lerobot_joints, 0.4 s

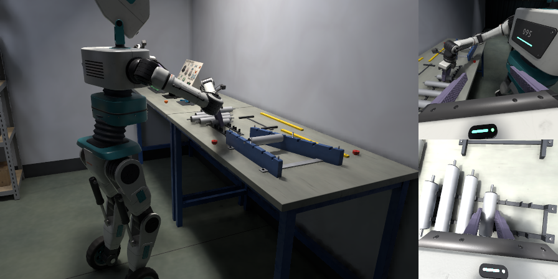R joints 56 33 -61 95 -137 84 74, 584 -169 27, 42 2 -91, -34 -92 -18, 37. L joints 47 57 -25 113 -45 84 -40, 335 121 305, -25 -88 -41, -97 19 18, 128. Torso joints 386. Base. Camera -734 -1379 523, 68 66 -32, 70 -71 1
{"right_j1.pos": 55.8, "right_j2.pos": 33.4, "right_j3.pos": -60.9, "right_j4.pos": 95.2, "right_j5.pos": -136.5, "right_j6.pos": 83.5, "right_j7.pos": 73.9, "right_grip.pos": 29, "left_j1.pos": 46.8, "left_j2.pos": 57.3, "left_j3.pos": -25.0, "left_j4.pos": 113.3, "left_j5.pos": -44.7, "left_j6.pos": 84.3, "left_j7.pos": -40.1, "left_grip.pos": 100, "t1.pos": 386.4, "forward.pos": 0.0, "left.pos": 0.0, "turn_left.pos": 0.0}

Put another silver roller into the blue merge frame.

{"right_j1.pos": 58.8, "right_j2.pos": 35.0, "right_j3.pos": -60.9, "right_j4.pos": 97.5, "right_j5.pos": -133.5, "right_j6.pos": 85.8, "right_j7.pos": 74.4, "right_grip.pos": 21, "left_j1.pos": 46.9, "left_j2.pos": 57.3, "left_j3.pos": -25.0, "left_j4.pos": 113.4, "left_j5.pos": -44.6, "left_j6.pos": 84.3, "left_j7.pos": -39.9, "left_grip.pos": 100, "t1.pos": 385.4, "forward.pos": 0.0, "left.pos": 0.0, "turn_left.pos": 0.0}
